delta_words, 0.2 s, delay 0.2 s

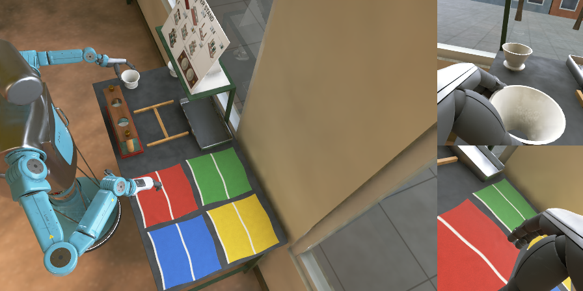R -164 1326 532, 0 100 0, 89 0 46, 87, tips 15 -4 124, 21 97 126, 4 97 125. L -325 1428 1216, 57 65 -51, -67 0 -74, 69, tips 15 -4 125, 21 -96 127, 4 -80 125. Base. Camera 1500, 9 86 50, 99 -10 0

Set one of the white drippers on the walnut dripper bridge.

R right 0 open 1t500500500i500501500m500500500 L up 8 away 1 tipaway 0 close 15t500487500i500505501m501506499 B500500500
